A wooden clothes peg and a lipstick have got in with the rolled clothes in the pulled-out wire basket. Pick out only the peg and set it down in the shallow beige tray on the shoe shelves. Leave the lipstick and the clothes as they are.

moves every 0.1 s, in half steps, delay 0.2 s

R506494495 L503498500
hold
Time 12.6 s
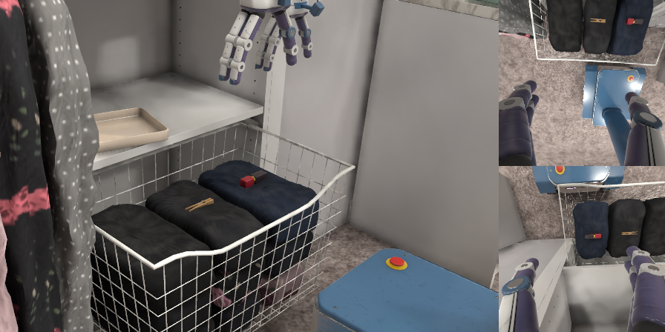C526 R525592579501600500432501426126t500425646i512574647m488574647e572465567 L509572495500600501567499574126t500575645i512426647m488426647e495434490

R503494492
hold
L502500497
hold
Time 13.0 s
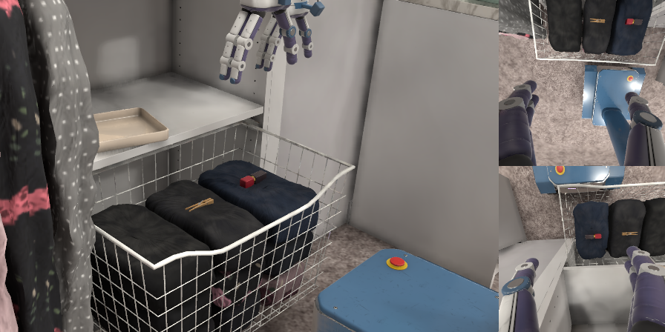C526 R525592579501600500432501426126t500425646i512574647m488574647e572465567 L509572494500600501567499574126t500575645i512426647m488426647e495433490

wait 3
Lt500499500i500501500m500501500
R508486499 L501502498499504502500t500488500i500512500m500512500
R512476504 L499504502498508503500i500512500m500512500
R519464512 L497506510495516504500t500489500i500511500m500511500
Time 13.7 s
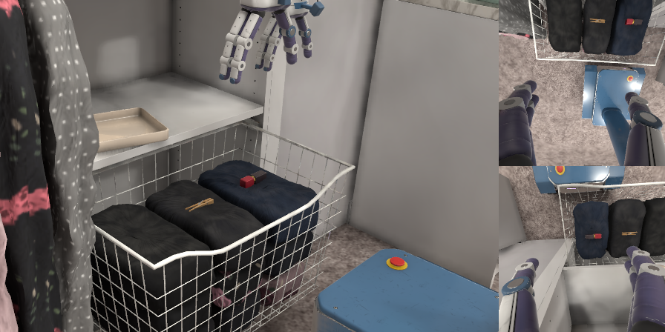C526 R524592579501600500432501426126t500425646i512574647m488574647e572465567 L509571494500600501567499574126t500575646i512426647m488426647e495433490

R524456515 L496508519494524505500t500493499i500511499m500511499
R526450519 L494510525490530507500t500494500i500511500m500511500
R526452519 L491512528488534509500t500494500i500511500m500511500
R521462515 L492512531490536507500t500494500i500512498m500512498
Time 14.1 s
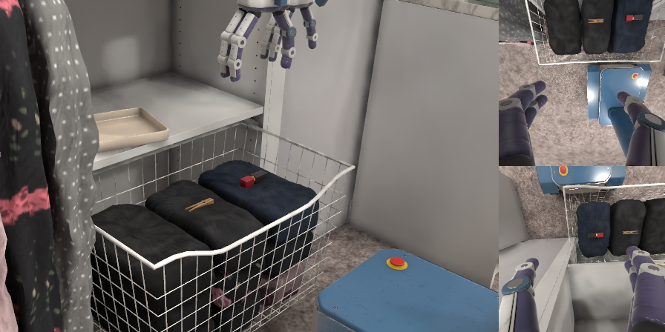C526 R527586582500600500432501426126t500425646i512574647m488574647e570457569 L507573497498600498575503566103t500561646i512441647m488441647e498434497

R514474508 L493514530491536506500t500493500i500512495m500512495
R507484500 L493514530491536506500t500492500i500512490m500512490
L493514530491536506500t500491500i500513486m500513486
L493516530492536504500t500491496i500511489m500511489
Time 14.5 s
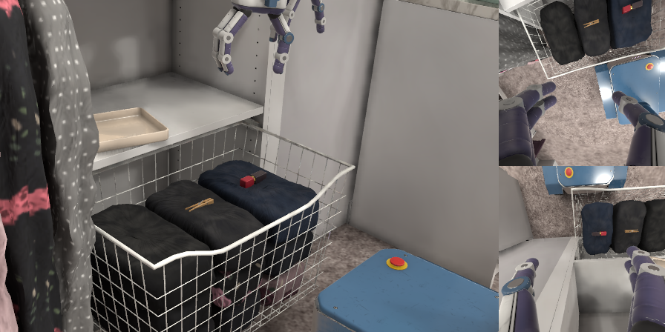C526 R531579586500600500432500426126t500425646i512574647m488574647e570447570 L504575504492599492589511545081t500554646i512456645m488456645e505436509

L494518528492536504500t500491493i500510494m500510494
L494518525492536504500t500491489i500508498m500508498
L494518525493536502500t500488487
L493520530494536501500t500489490
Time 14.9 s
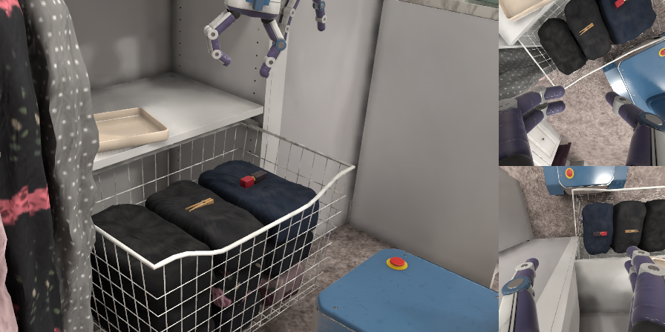C526 R531578586501600500432501426126t500425646i512574647m488574647e570447570 L500579513486598488597516519054t500542643i512471631m488471631e511440517

L493522530496536502500t500492495
L493524530496538502500t500494499
L493526530496538502500t500503503
L495526531499538502500t500497500
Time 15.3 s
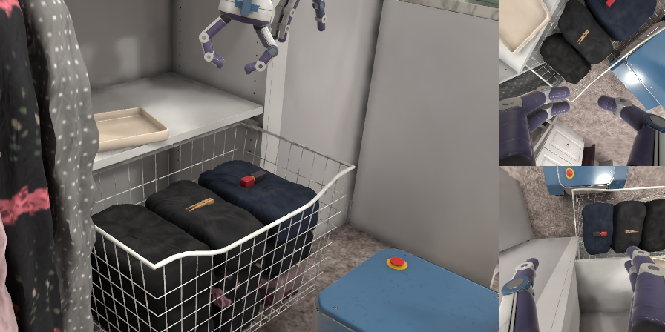C526 R531578586501600500432501426126t500425646i512574647m488574647e570447570 L496584523483598487598517493036t500529630i512476631m488476631e515445521

L495528534499540502500t500497499
L493532532500538500500
L495534531500538500500
L498534526503538500500
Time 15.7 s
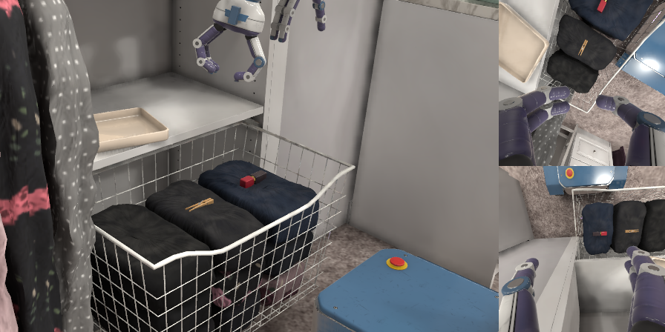C526 R531578586501600500432501426126t500425646i512574647m488574647e570447570 L492590532479597490593516466033t500527630i512476631m488476631e518453522

L502532521503534500500
L502526511504526501500
L504522505504522501500
L507514498504516501500
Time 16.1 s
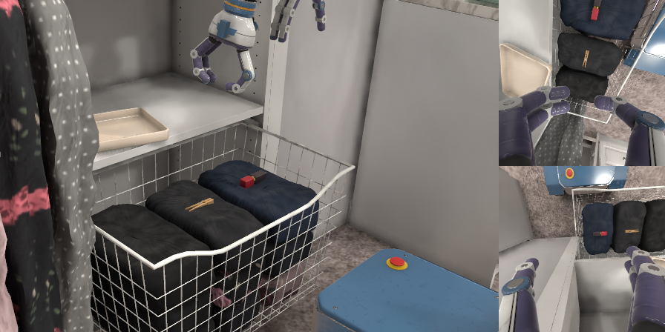C526 R531578586501600500432501426126t500425646i512574647m488574647e570447570 L489599541479598495581515443031t500525629i512476631m488476631e520463521

L510504493502510501500
L510496490
hold
hold
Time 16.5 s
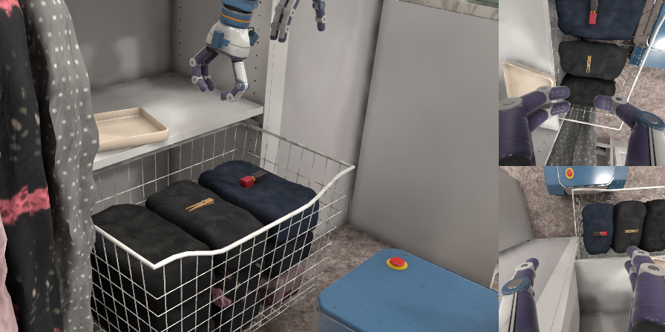C526 R531578586501600500432501426126t500425646i512574647m488574647e569447570 L488604544480598500574515434031t500525629i512476631m488476631e520469519

hold
hold
hold
L514488485
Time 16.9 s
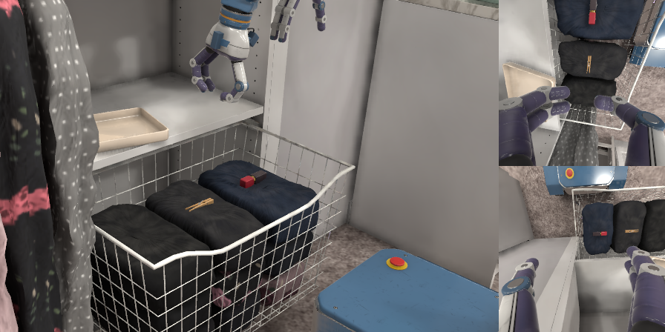C526 R531578586501600500432501426126t500425646i512574647m488574647e569447570 L488604544480598500573515433031t500525629i512476631m488476631e520469519

R503494492
hold
hold
hold
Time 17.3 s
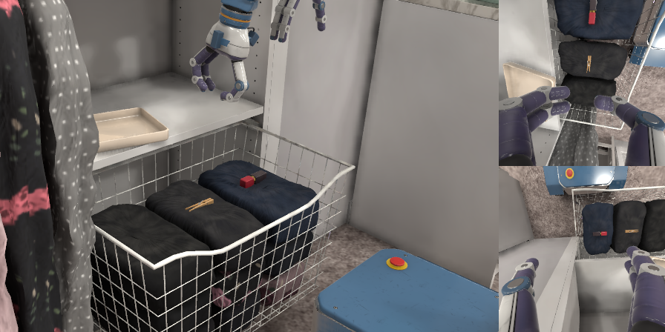C526 R531578586501600500432501426126t500425646i512574647m488574647e569446570 L488603543480598500573515433031t500525629i512476631m488476631e520469519

R504500495 L514494488
R504506495e508544516 L514502488e504528495
R504516495e508554516 L514512485e504538495
R502528494e508564516 L512522487e502548494
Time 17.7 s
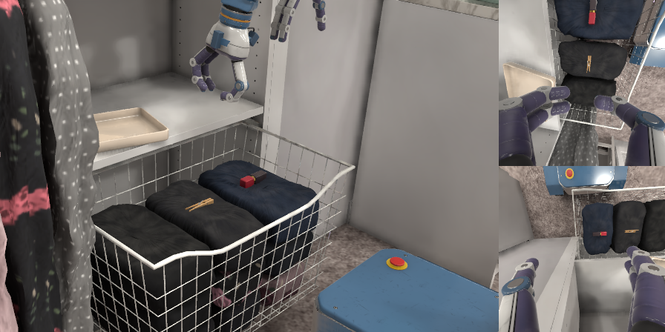C526 R531578586501600500432501426126t500425646i512574647m488574647e569447570 L488604543480598500573515433031t500525629i512476631m488476631e520469519

R501538496e508574516 L512532487e503558492
R502546497e510584517 L512542487e504568491
R502552497e510590517 L512546487e506576489
R504544495e508582516 L511538488500502503500e504566491
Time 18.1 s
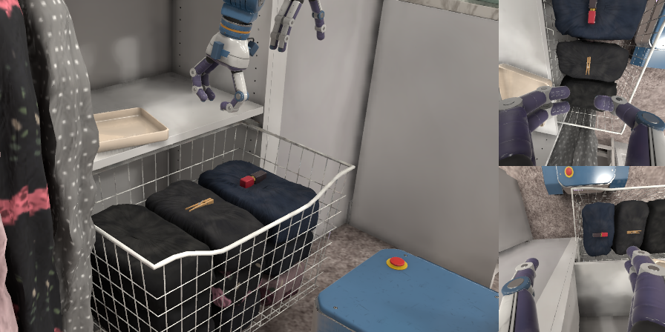C526 R531584586501600500432501426126t500425646i512574647m488574647e570453570 L488610543480598500573515434031t500525629i512476631m488476631e520475519

R505542494e508578513 L511534488e505562494
R502538494500500503500e508574513 L511532488e504560495
R502540494e508578513 L512536487e505562494
R501536496e508574513 L511532488e504560495
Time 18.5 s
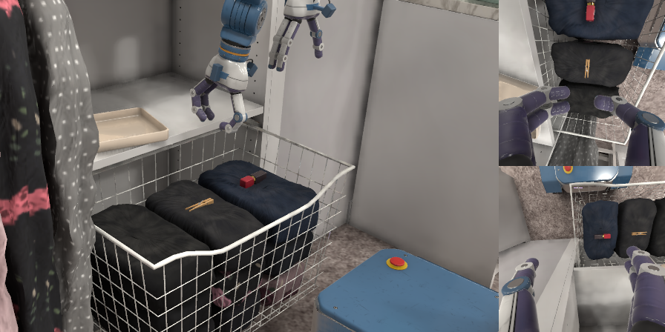C526 R531595586501600500432501426126t500425646i512574647m488574647e570463570 L488620543479598500573515433031t500525629i512476631m488476631e520486519

R502538497e508576513 L511532488e504558495
R504540495e508578513 L511534488e504562495
R504542495e508580513 L512536487e505564494
R502536497e508574513 L511532488e505558494
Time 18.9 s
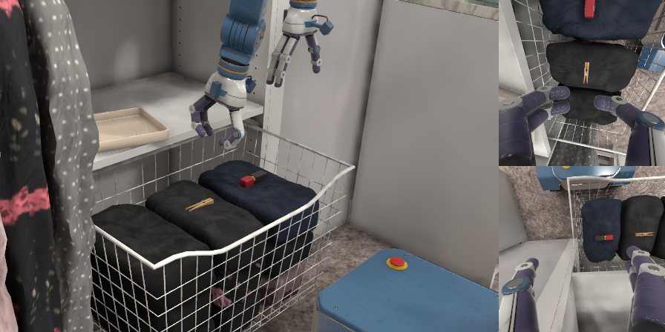C526 R531604586500600500432500426126t500425646i512574647m488574647e570472570 L488629543479598500573515433031t500525629i512476631m488476631e520495519

R504538495e508576513 L511534488e505560494
R501536496e508574513 L511532488e504558495
R502538494e508576513 L511532488e504558495
R502536497e508572513 L511530488e504556495
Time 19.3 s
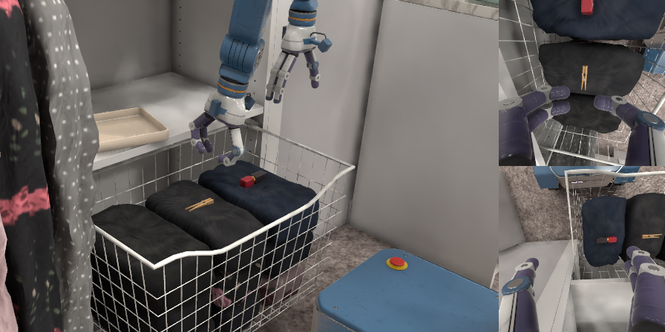C526 R531613586500600500432500426126t500425646i512574647m488574647e570481571 L488639543479598500573515433031t500525629i512476631m488476631e520504518

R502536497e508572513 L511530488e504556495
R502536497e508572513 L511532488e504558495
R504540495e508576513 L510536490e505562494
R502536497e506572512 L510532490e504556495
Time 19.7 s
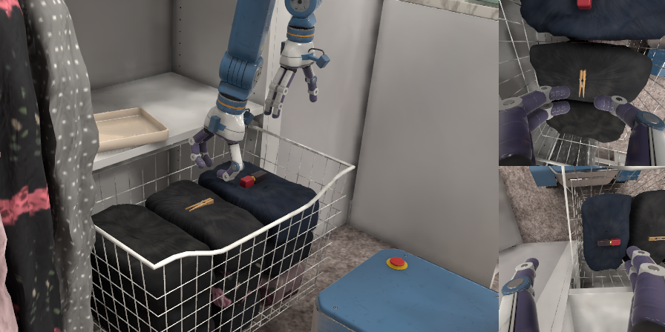C526 R531621586500600500432500426126t500425646i512574647m488574647e570490571 L488647543479598500573515433031t500525629i512476631m488476631e520513519

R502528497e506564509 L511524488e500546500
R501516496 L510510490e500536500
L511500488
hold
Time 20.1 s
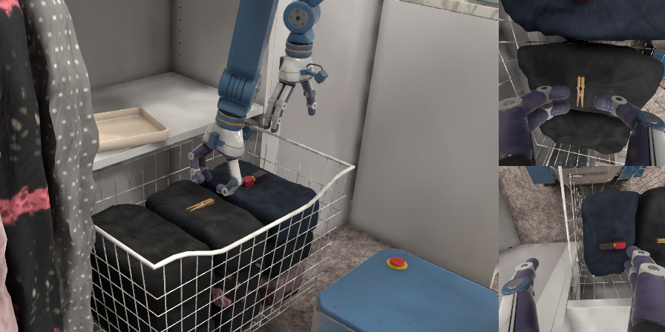C526 R531629586500600500432500427126t500425646i512574647m488574647e570498570 L488655543479598500573515433031t500525629i512476631m488476631e520521519

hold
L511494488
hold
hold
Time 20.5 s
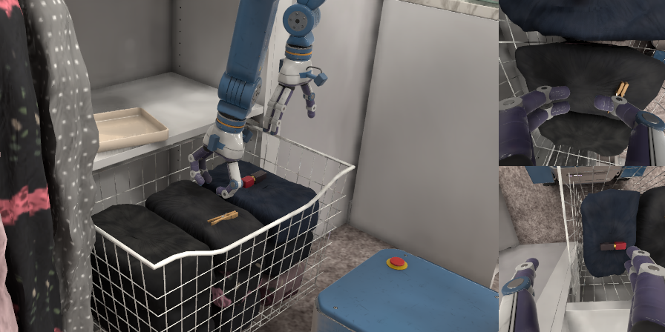C526 R531630586500600500432500426126t500425646i512574647m488574647e570499570 L488656543479598500573516433031t500525629i512476631m488476631e520522519

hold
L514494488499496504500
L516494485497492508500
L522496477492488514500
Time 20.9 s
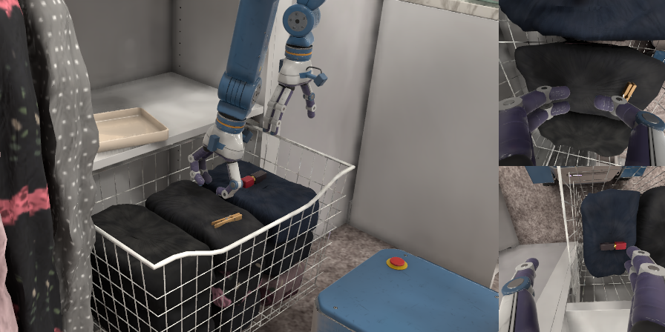C526 R531631586500600500432500426126t500425646i512574647m488574647e570499570 L488656543479598500573515433031t500525629i512476631m488476631e520522519

L528500469487484520500
L539504457487486520500
L543504452491492518500
L546504452497504508500
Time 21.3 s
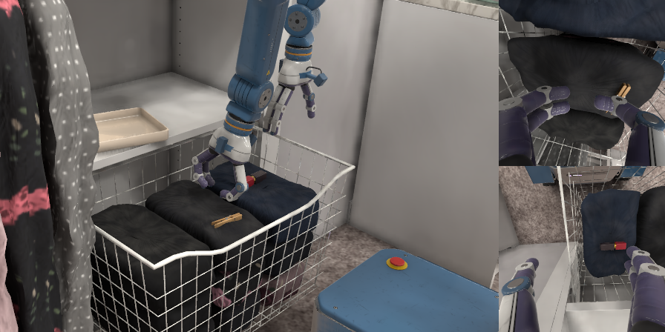C526 R531631586500600500432500426126t500425646i512574647m488574647e570499570 L491657541471596493577518438031t500525629i512476631m488476631e523523521

L545504459502516497500
L535500469507522490500
L527498477510524487500
L516496482510522487500
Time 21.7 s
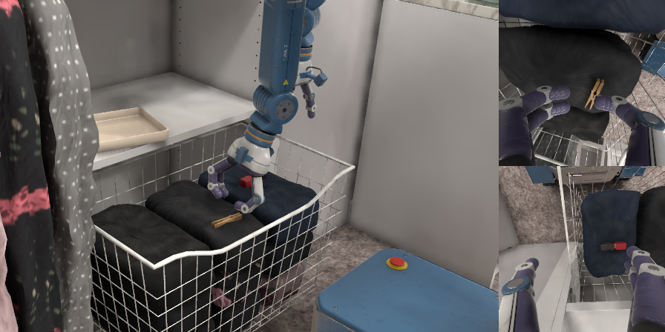C526 R531631586500600500432500426126t500425646i512574647m488574647e570499570 L499659533466594491574521436031t500525629i512476631m488476631e526524523

L513498482508520489500
L509498484504514491500
L505496486502508494500
L506494489502504497500
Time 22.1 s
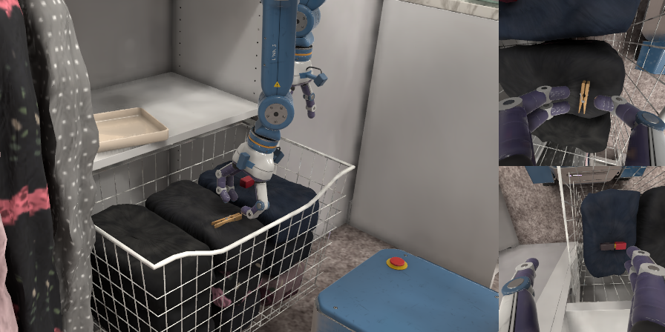C526 R531631586500600500432500426126t500425646i512574647m488574647e570499570 L502660531474596502565519426031t500525629i512476631m488476631e522522521

L506494489
hold
hold
hold
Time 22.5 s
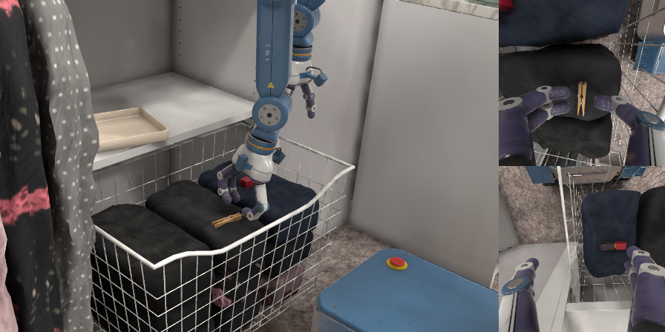C526 R531631586500600500432500426126t500425646i512574647m488574647e570499570 L503660531477597505563518424031t500525629i512476631m488476631e521522520

hold
hold
L503496492
hold
